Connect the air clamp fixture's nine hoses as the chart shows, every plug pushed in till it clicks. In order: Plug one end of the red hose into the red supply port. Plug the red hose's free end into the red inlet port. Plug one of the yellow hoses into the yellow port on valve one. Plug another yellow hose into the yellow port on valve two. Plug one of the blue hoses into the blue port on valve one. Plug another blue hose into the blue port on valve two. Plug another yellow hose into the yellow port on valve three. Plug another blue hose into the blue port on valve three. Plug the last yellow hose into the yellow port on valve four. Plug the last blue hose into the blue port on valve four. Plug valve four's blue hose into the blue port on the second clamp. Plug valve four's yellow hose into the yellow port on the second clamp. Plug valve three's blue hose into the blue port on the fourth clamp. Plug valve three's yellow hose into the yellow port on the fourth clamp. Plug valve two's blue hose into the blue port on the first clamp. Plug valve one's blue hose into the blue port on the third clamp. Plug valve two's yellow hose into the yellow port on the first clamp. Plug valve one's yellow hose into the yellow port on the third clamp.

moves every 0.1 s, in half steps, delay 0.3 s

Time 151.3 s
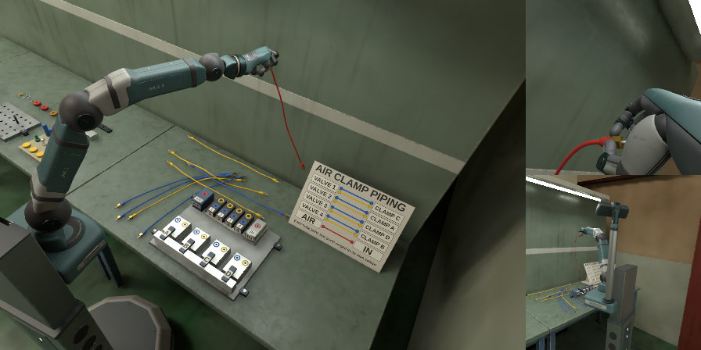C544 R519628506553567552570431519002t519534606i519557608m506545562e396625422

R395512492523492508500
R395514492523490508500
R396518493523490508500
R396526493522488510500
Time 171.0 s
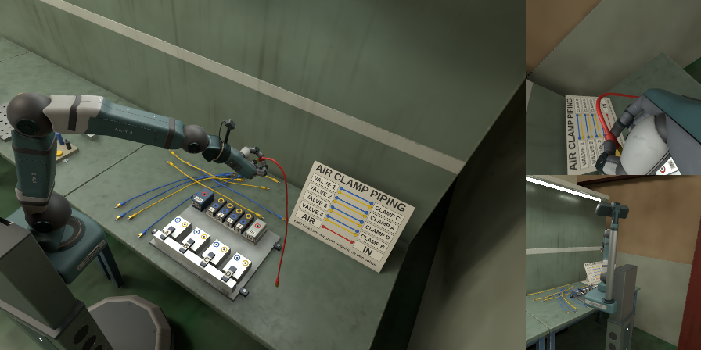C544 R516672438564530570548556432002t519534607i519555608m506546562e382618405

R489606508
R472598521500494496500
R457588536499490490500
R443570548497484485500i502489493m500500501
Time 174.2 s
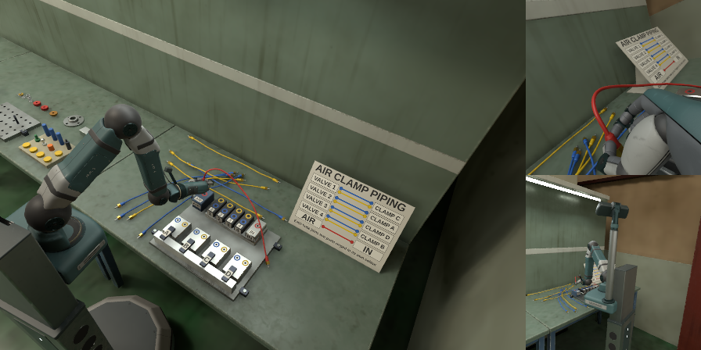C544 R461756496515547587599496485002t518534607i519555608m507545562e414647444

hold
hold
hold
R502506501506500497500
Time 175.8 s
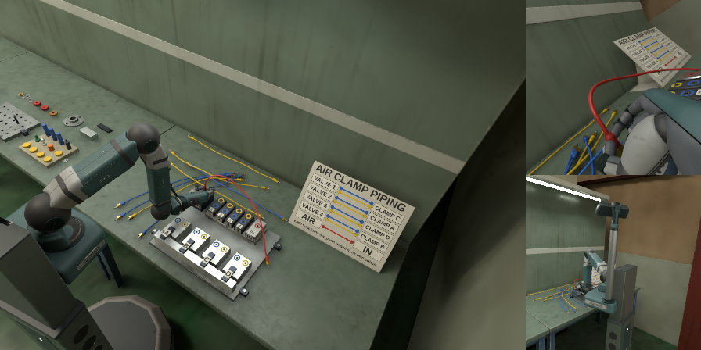C544 R462768497520534592598489483002t518534606i519555608m507545562e423667452

Rt500512493i503484489
Rt500510494i503486490
R498504499499500502500t499507496i502489493
R498504495492500502500t499504497i502490494
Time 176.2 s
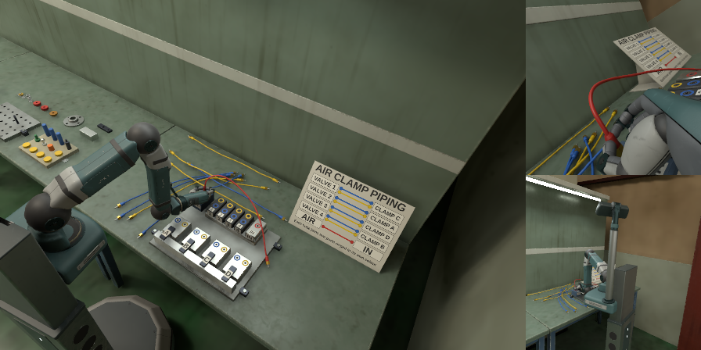C544 R462768497520535592598489483002t518534606i519555608m507545562e423667452

R498506492487500502500t498503498i501492495
R497506494487498502500t498502498
R497506494489498503500t498501498i501493496
hold
Rt498501498
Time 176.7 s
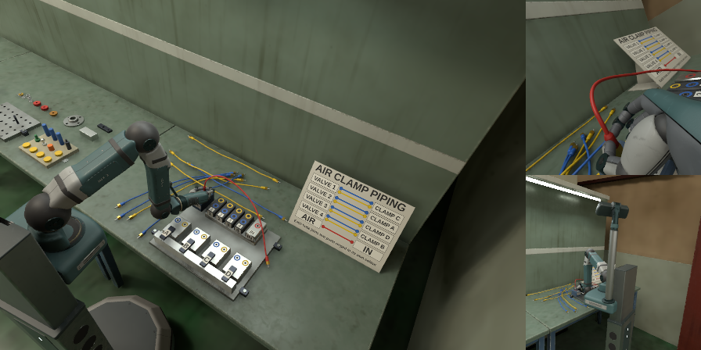C544 R462768496519539590598489484002t519533607i519555608m507545562e422666451

Ri501494497
hold
R500506500t498505497i501491495m500499501
R500510500500500500500t499512493i502485490m500499502
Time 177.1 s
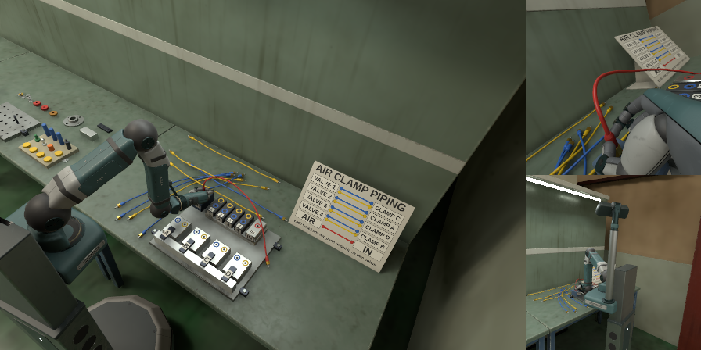C544 R462769496518543588598490485003t518532607i520555607m507545562e422664450

R500514500501500498500t500518490i503481486
R500516500499498493500t500518489i503481485m500501500
R498518499497498489500t500519488i504479485m500500499
R498520499497498489500m500500499
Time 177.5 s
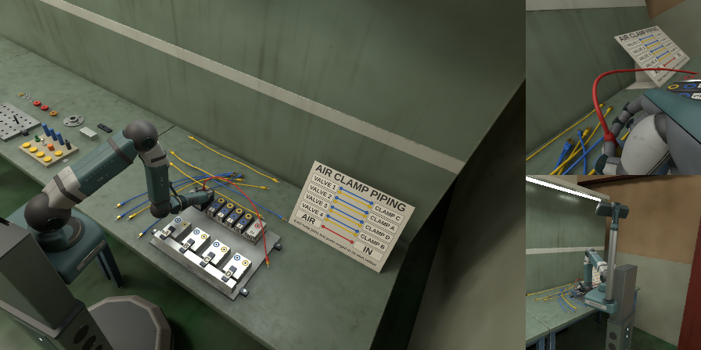C544 R462769496518543588598490485002t519532607i520555607m507545563e422664451

R498522499
R498524499497500496500t499520488i504480487
hold
R498516499498500499500
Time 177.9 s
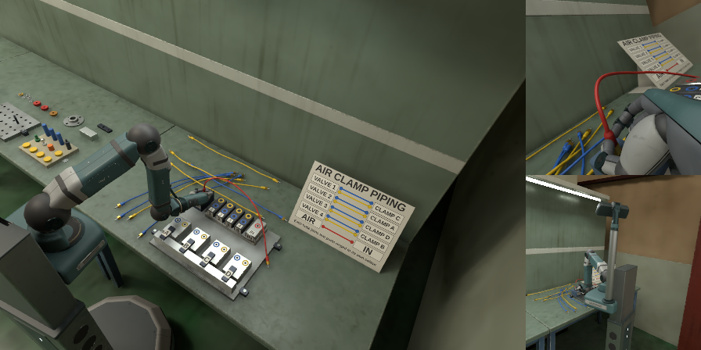C544 R462771496520542589597482486002t521533606i519555607m507545563e424668452

hold
R499516502499500502500
hold
R499514502t499517491i504482489
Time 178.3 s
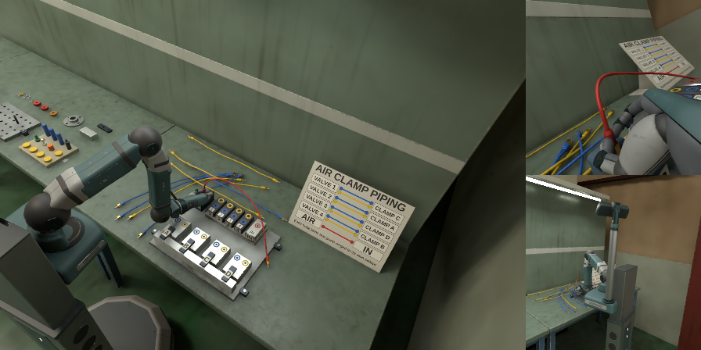C544 R462772495521542588597479487001t523534606i519555608m507545563e424670452

R499510502t499507496i502492496
R499504502t500499500i500501500
R499500502t500497500i500503500
Rt500495502i499504500
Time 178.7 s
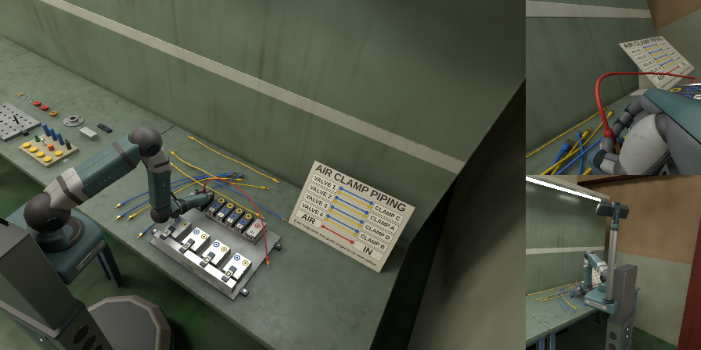C544 R462772495521542588597479487001t523534606i519555608m507545563e424671452

Rt497492500i498511499m500499504
Rt495493500i498512499m500499507
Rt495498499i498507500m500498507
Ri499501501m500500506
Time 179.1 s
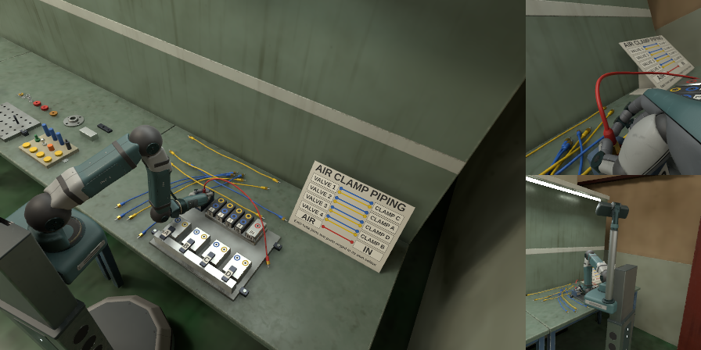C544 R462772495521542588597480487005t524531606i519558608m507545563e424670452

Rt498502500m500500504
Rm500501503
hold
hold
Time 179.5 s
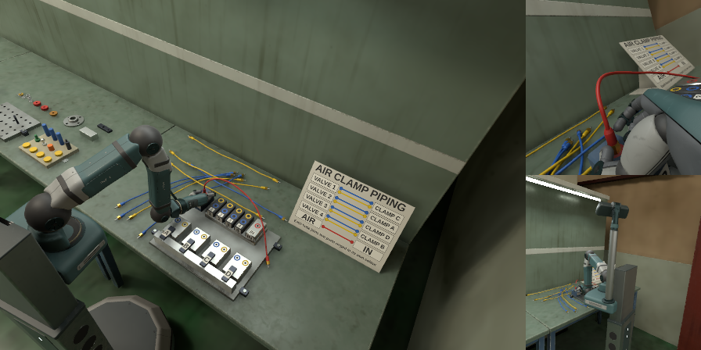C544 R462772496521542588597480487014t519526606i517568608m507543571e424670452

R497482485500502500500
R494460474500504500500
R493434476
R496414482500502500500
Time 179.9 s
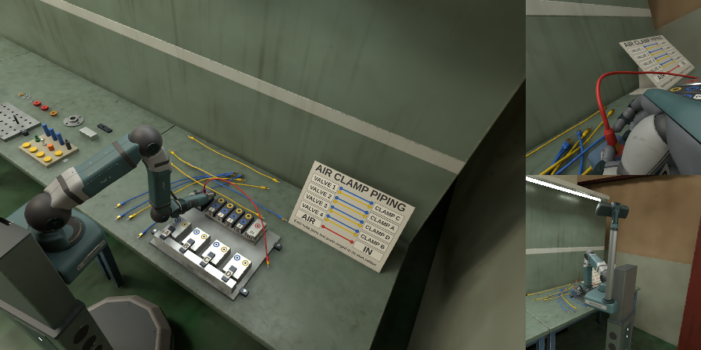C544 R462772495521542588597480487013t517527606i517567608m507544574e424670452

R502402485497502498500
R508400482490502497500
R517412473480502495500
R527428464469502494500
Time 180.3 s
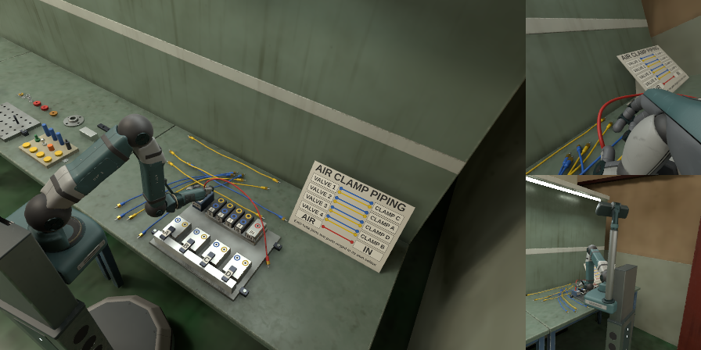C544 R461756490523543587597480484013t517527606i517567608m507544574e420657446

R533442461463502496500
R534450459463500497500
R534454459464500498500
R536456460464498498500
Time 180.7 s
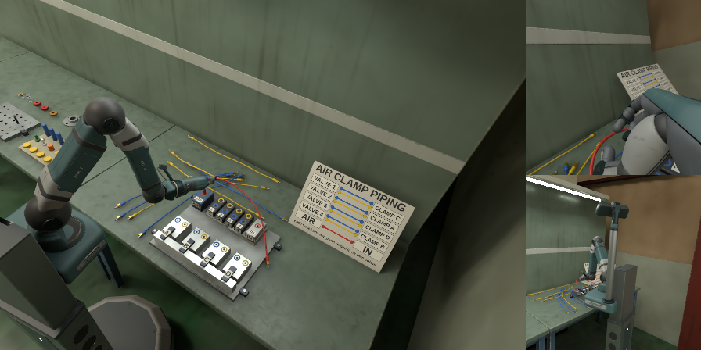C544 R465738483526557578596474487013t517527606i517567608m507544574e408636433

R537456459463496497500
R538456457463496500500
R538462457463494500500
R540468458463492500500t499494500i499506499
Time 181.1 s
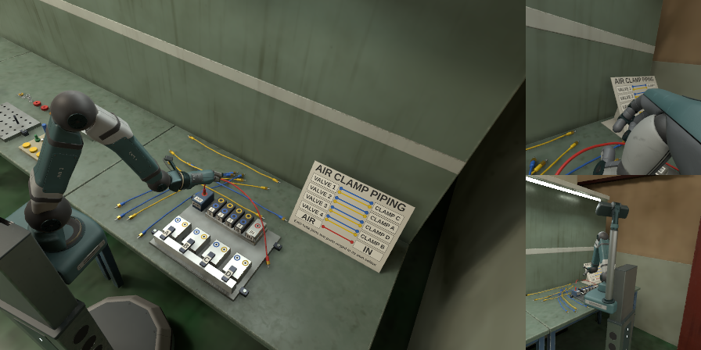C544 R473729474527575560595470496013t517527606i517567608m507544574e396625421

R540478458464492503500t498486506i498517508
R540486458465492506500t497482513i498519513
R540494456465490506500t498485512i499513511
R539504455465488506500t498492508i500505505
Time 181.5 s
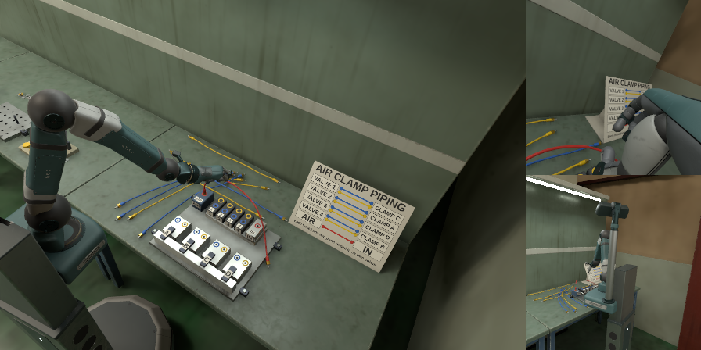C544 R480723466525588541595470507015t517526606i517568608m507544574e388620413

R539514455467486507500t500497502i500501501
R540518456467486507500t500499501
R541520454468484508500t501499500
R540524456470482508500
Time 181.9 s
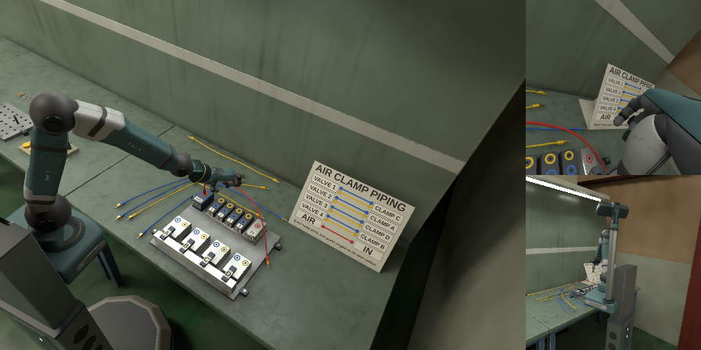C544 R488722456518597519595478522043t514507619i515587621m507544574e390621412

R541524454470482508500
R541524454472480509500
R540524453473480512500
R539524455474478513500
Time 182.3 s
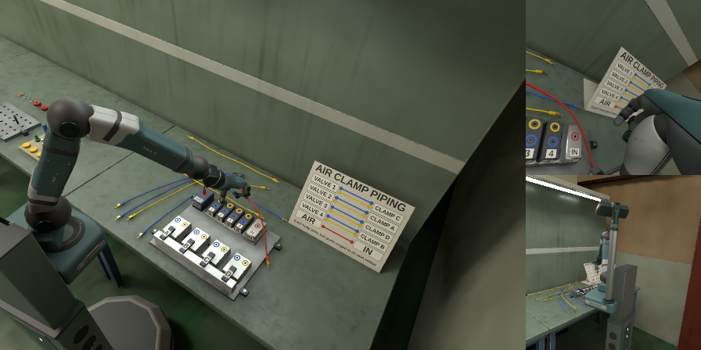C544 R497727445510599494591493540044t515506620i515587621m507544574e398624412

R539524455474476513500
R540524453477476512500
R540524453479476513500
R540524453479474513500
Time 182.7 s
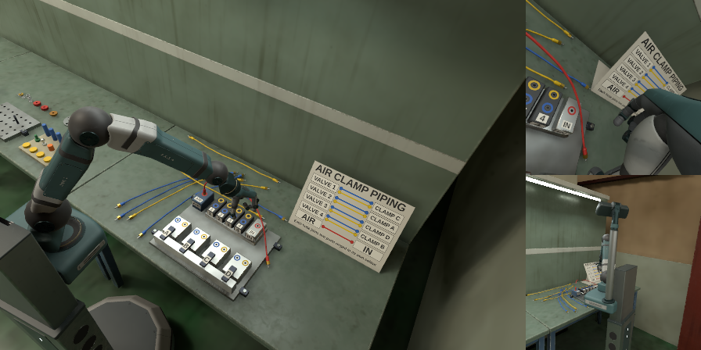C544 R506732435504597475584511554044t515506620i515587621m507544574e408629412

R538526452481474514500
R538530452482474515500
R539544455484474516500
R535562458487474516500
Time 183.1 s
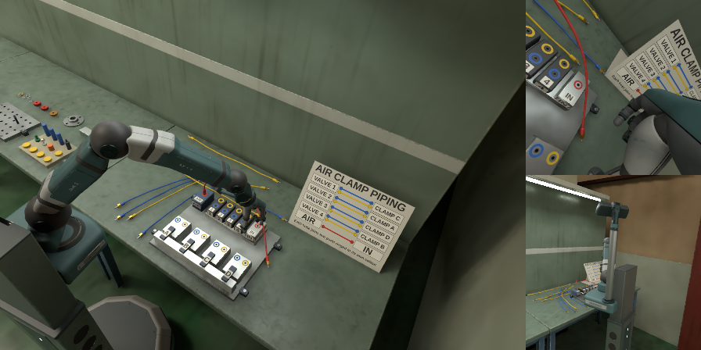C544 R514738424500591459570529566044t515506620i515587621m507544574e419637411

R527584467490480510500
R516596479494488506500
R507596488496494503500
R503588495
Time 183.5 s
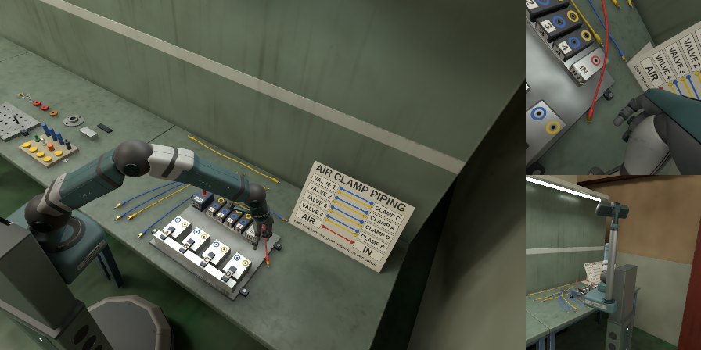C544 R522749414498586449552544573045t515506620i515587621m507544574e431650409

R500570500
R499548502
R499524502
hold
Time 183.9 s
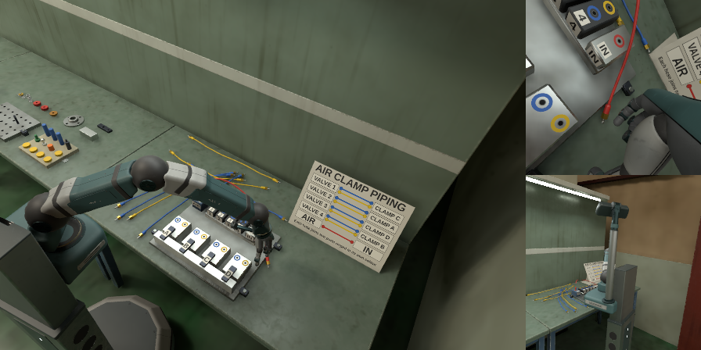C544 R524769412498585447548547574045t515506620i515587621m507544574e439662409

R500500500500500500500
hold
Rt500503498i500496494
R502502505503504495500t501511489i501488487
R506504510504510489500t501512487i501489488
R510506515509516484500t501510489i502490493
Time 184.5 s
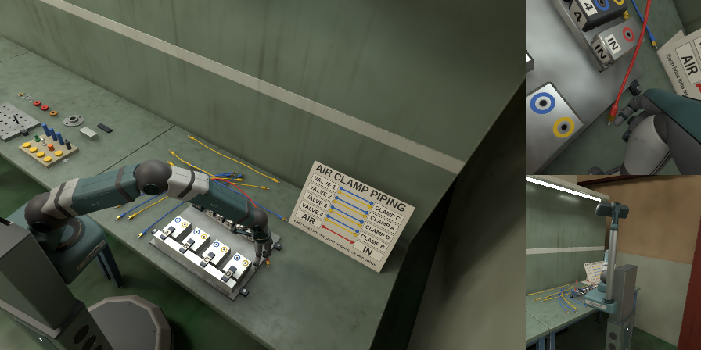C544 R524774412498585447548547574045t515506620i515587621m507544574e440666409

R513510518512522479500t501507495i501492498
R512512520513522477500
R512512520515522477500
R513512521517522477500
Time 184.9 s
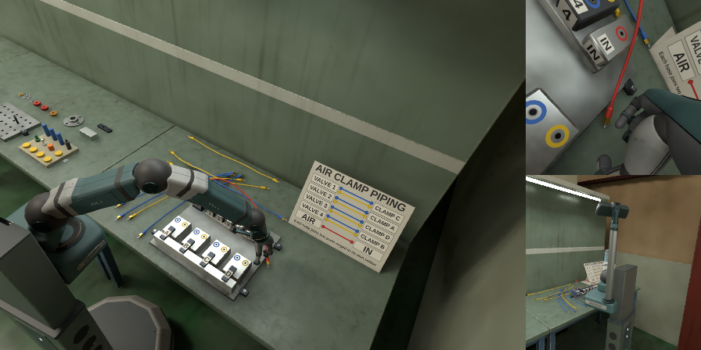C544 R525775414501587450556541572026t516518608i516574608m507544574e440665410

R513512521517522477500t500501500
R512512520517520477500
R508510518515516481500t500502500
R506508515512512486500t500501499i500498499
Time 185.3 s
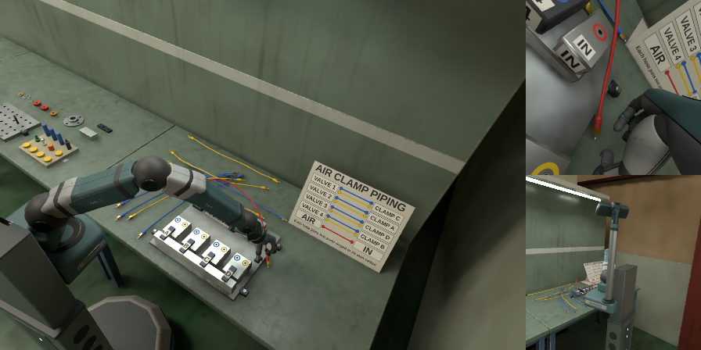C544 R528777419508591460574522564019t517523607i517568608m507544574e439664411

R506506510510510490500t500502500i500501500
Rt500501500i500501500
Ri500501500
hold
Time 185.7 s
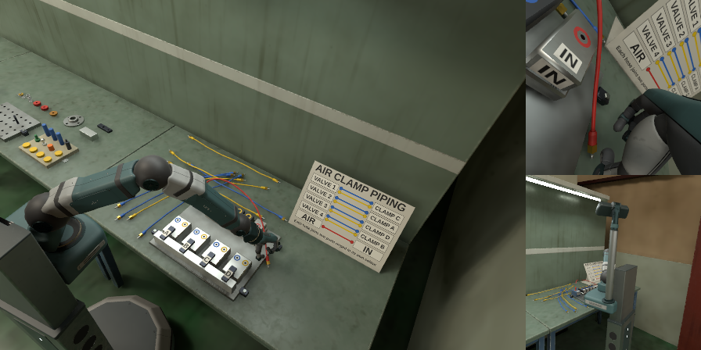C544 R531780423516594469583504556017t517524606i517568608m507544574e439665412

hold
R500522500501500498500
R501542498
R501542498
R500534500
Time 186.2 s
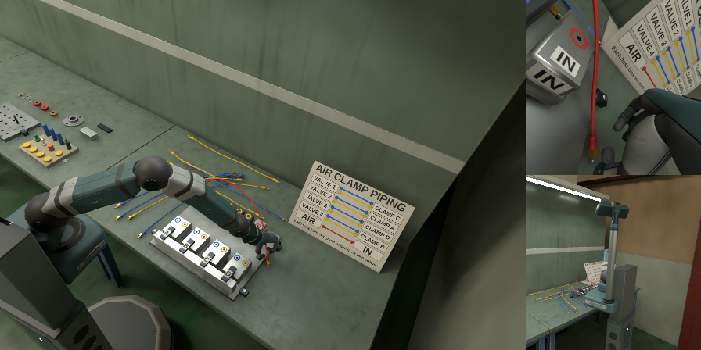C544 R531780423518594471584501554016t517525606i517569607m507544574e440665412

R500518500
R500504500
hold
hold
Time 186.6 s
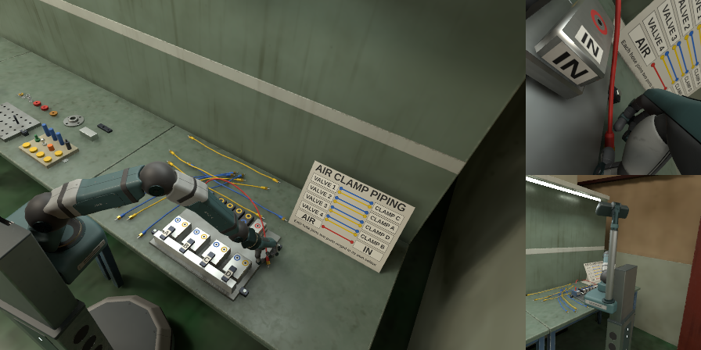C544 R531789423518594471585500553016t517525606i517569607m507544574e442671412

Rt501504501i500495501
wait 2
Rt501503500i501494499
Ri501494499
Rt501498501i501494500
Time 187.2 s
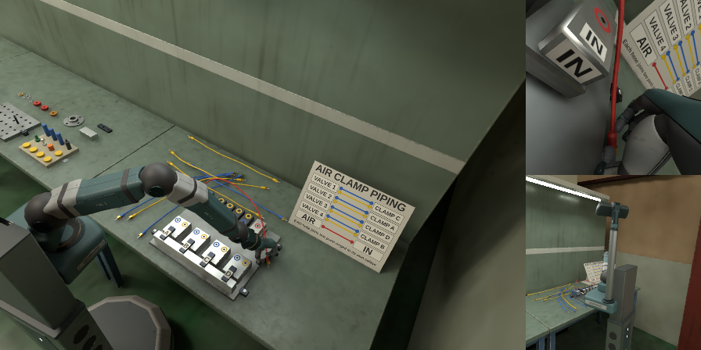C544 R531789423518594471585500553012t516528606i517565608m507544574e442671412

Rt501496501i501495500
R500504500i501495500
Rt501499501i500499500
Rt501503500i500498499
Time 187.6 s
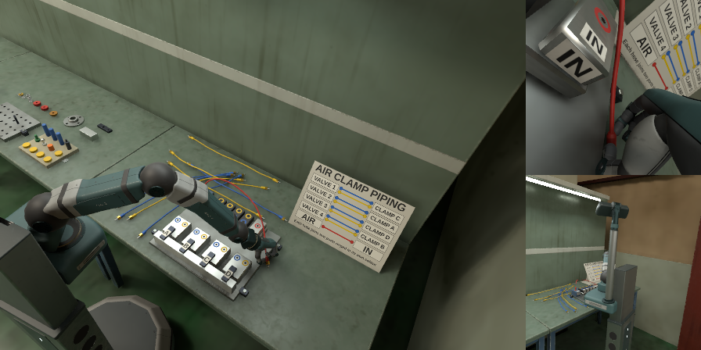C544 R531789423518594471584500553006t517530606i518559608m507544574e442671412

Rt501506499i500496497m500500497
Rt501507498i501494496
Rm500500497
Rt501506498i501492497m500500497
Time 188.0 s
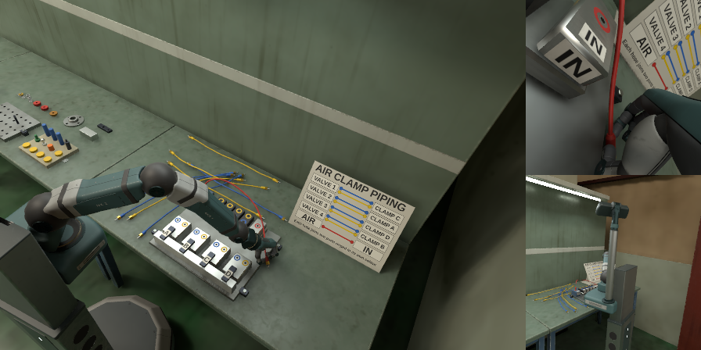C544 R531789423518594471585500553006t517529606i519556608m507544574e442671412

Rm500500497
Rm500500497
Rm500500497
R500502500t502506496i502490495m500500497
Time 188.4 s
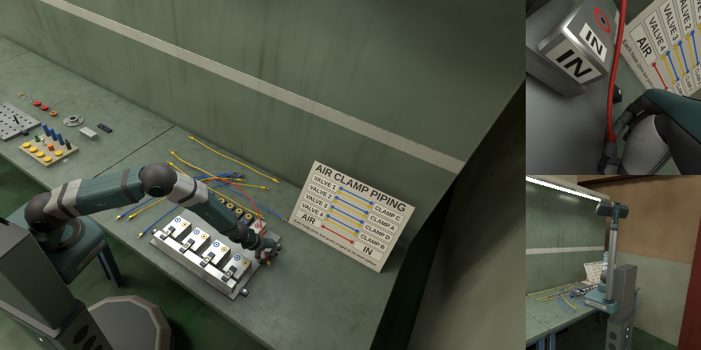C544 R531789423518594471585500553003t517533606i519557608m507544571e442671412

R500484500t502513492i503485490m500500497
R500460500t503519488i505480485m500501498
R495434502504504497500t502516490i504483488m500501498
R488422505508508498500t501512492i502486491m500501497
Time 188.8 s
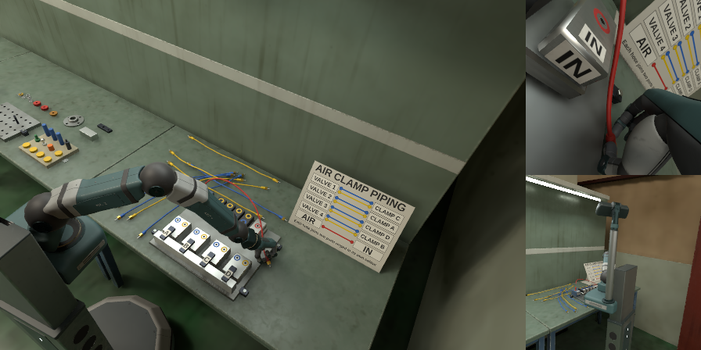C544 R531789423518594471584500553002t517533607i518556608m507544567e442671412

R481426510515514497500t501508494i502490494
R472440514523520497500t501510493i502488492
R466450515526524494500t501508495i502490494
R466456515526524494500i501490494m500500501
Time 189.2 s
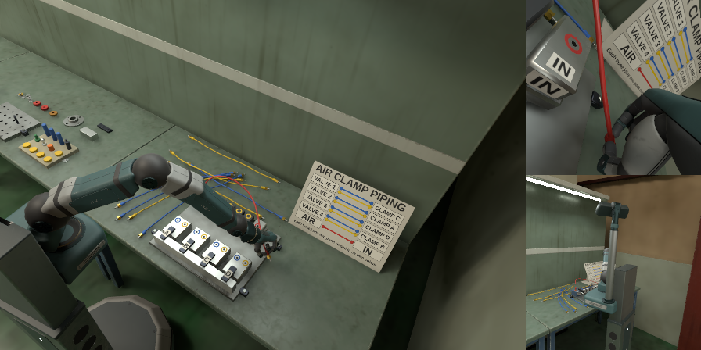C544 R530776424519595473586497551002t517533607i519556608m507545563e438661412

R468458516528522495500
R467460518528522495500
R465460517528522495500
R466460515530522496500
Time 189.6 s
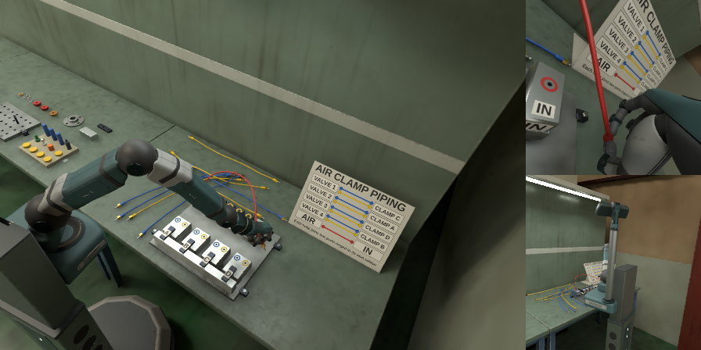C544 R524764428520597488593485534002t517534607i522556609m507545562e431650412

R466460515530520496500
R465460517530520496500
R465462517530518496500
R465462517531518497500
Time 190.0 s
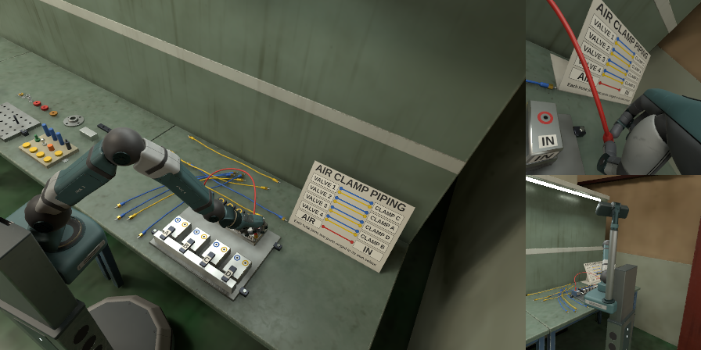C544 R517756431523597504596477517002t518533607i518556608m507545563e424642412

R465460517531518497500
R465460517531516497500
R465462517531516497500
R465462517533516498500t500508494
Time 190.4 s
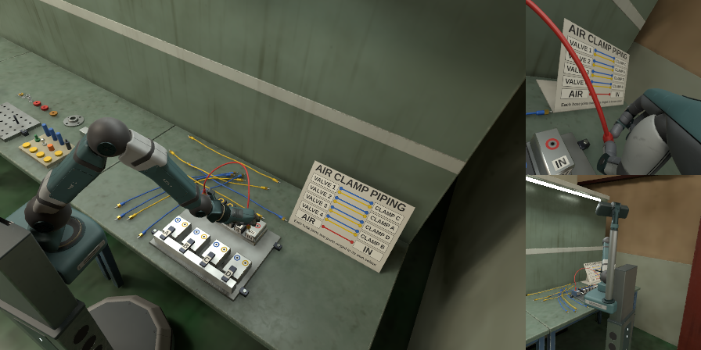C544 R509746436529593525596472494002t518533607i518556608m507545563e416635412

R465462517533514498500
R464462519533514498500
R467462518533512498500
R467462518535512499500t501507498i501492497
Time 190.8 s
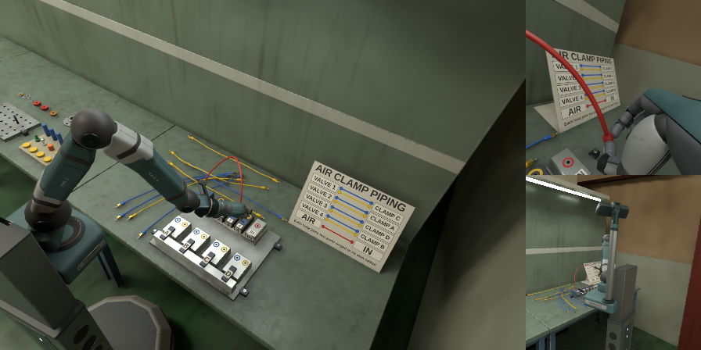C544 R502737440535584542593474475002t518534607i518556608m507545563e408629411

R467462518535512499500t502509496i502491496
R473470515528508499500t500502503i499502503m499498512
R488486509514504499500t500503502
R498498503t500504502
